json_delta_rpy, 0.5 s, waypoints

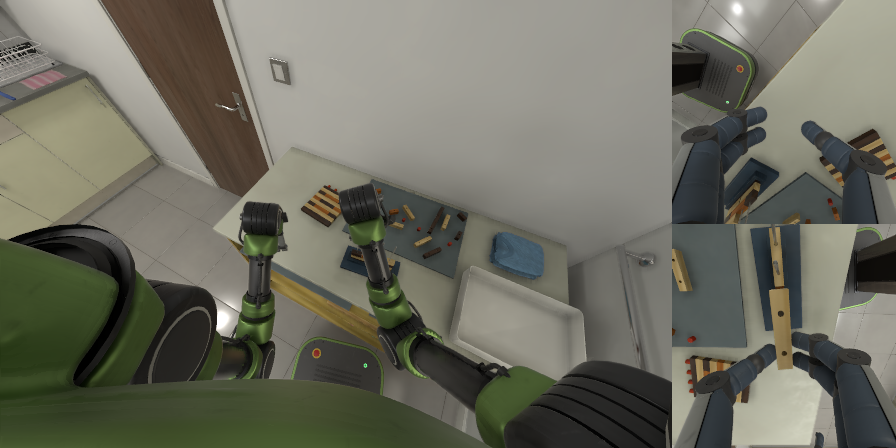R 460 18 208, -2 0 -100, -99 14 2, 11, tips 0 -14 145, 12 14 147, -12 14 147. L 414 268 156, 0 0 -100, 92 39 0, 35, tips 0 27 146, 12 -25 147, -12 -26 147. Base. Camera 101 16 800, 53 11 -84, 21 -98 0

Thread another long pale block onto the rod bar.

{"right": {"position": {"x": 0.1, "y": 0.4, "z": -6.9}, "rotation": {"roll": -1.1, "pitch": 0.3, "yaw": 0.2}, "grip": 0.00, "thumb": {"thumb_x": 0.0, "thumb_y": 4.2, "thumb_z": -1.2}, "index": {"index_x": 0.0, "index_y": -3.1, "index_z": -1.6}, "middle": {"middle_x": 0.0, "middle_y": -4.1, "middle_z": -1.4}}, "left": {"position": {"x": -0.2, "y": -0.1, "z": 0.1}, "thumb": {"thumb_x": 0.0, "thumb_y": 0.7, "thumb_z": 0.0}, "index": {"index_x": 0.0, "index_y": 0.3, "index_z": -0.1}, "middle": {"middle_x": 0.0, "middle_y": -0.1, "middle_z": -0.1}}, "base": {"forward": -0.1, "left": 0.0, "turn_left": 0.0}}
